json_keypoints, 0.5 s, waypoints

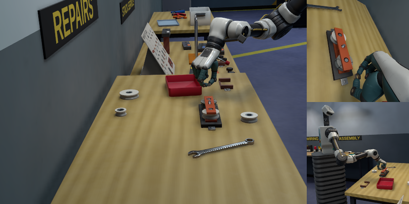R 450 -422 75, 0 0 -100, 100 6 0, 5, tips 18 32 107, 18 59 108, 6 45 63, -10 42 56, -22 42 51. Base. Camera 1541 541 534, -62 -71 -33, -75 66 -4
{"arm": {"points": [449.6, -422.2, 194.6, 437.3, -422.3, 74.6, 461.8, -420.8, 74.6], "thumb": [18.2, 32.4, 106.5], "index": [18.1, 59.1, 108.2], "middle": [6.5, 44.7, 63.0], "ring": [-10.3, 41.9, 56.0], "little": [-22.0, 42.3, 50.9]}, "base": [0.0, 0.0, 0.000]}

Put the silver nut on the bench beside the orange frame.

{"arm": {"points": [426.0, -446.0, 184.8, 416.4, -442.4, 64.9, 435.3, -448.8, 64.8], "thumb": [18.6, 40.3, 102.0], "index": [20.1, 49.0, 102.8], "middle": [6.5, 44.2, 63.6], "ring": [-10.6, 42.1, 55.9], "little": [-21.6, 42.3, 50.7]}, "base": [0.1, 0.0, 0.000]}
